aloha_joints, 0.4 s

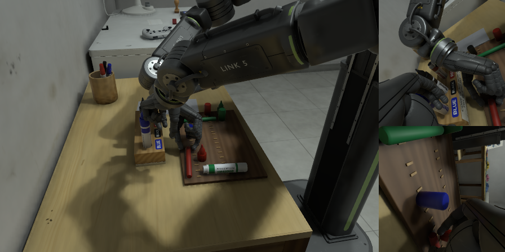R joints 63 -3 -98 40 -51 68 17, 476 122 775, 16 62 -76, -99 13 -10, 10, tips 12 23 104, 13 55 105, 6 37 62, -8 34 55, -18 33 50. L joints 82 49 -109 92 107 -32 -37, 527 160 857, 0 -2 -100, -41 91 -2, 31, tips 13 -17 104, 20 -61 105, 5 -61 106, -8 -34 55, -18 -33 50. Torso joints 735. Base. Camera 555 682 1195, -13 -83 -54, -99 16 -1
[1.434, 0.855, -1.894, 1.609, 1.875, -0.559, -0.649, 0.39, 0.013, -0.017, 0.104, 0.020, -0.061, 0.105, 0.005, -0.061, 0.106, -0.008, -0.034, 0.055, -0.018, -0.033, 0.050, 1.108, -0.053, -1.710, 0.690, -0.889, 1.187, 0.303, 0.13, 0.012, 0.023, 0.104, 0.013, 0.055, 0.105, 0.006, 0.037, 0.062, -0.008, 0.034, 0.055, -0.018, 0.033, 0.050, 0.735, 0.000, 0.000, 0.000]

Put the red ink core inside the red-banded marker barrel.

[1.434, 0.855, -1.894, 1.609, 1.876, -0.559, -0.650, 0.39, 0.013, -0.017, 0.104, 0.020, -0.062, 0.105, 0.005, -0.061, 0.106, -0.008, -0.034, 0.055, -0.017, -0.033, 0.049, 1.099, -0.065, -1.711, 0.664, -0.890, 1.190, 0.291, 0.14, 0.013, 0.023, 0.105, 0.013, 0.056, 0.106, 0.005, 0.037, 0.062, -0.008, 0.034, 0.056, -0.018, 0.033, 0.051, 0.735, 0.000, 0.000, 0.000]
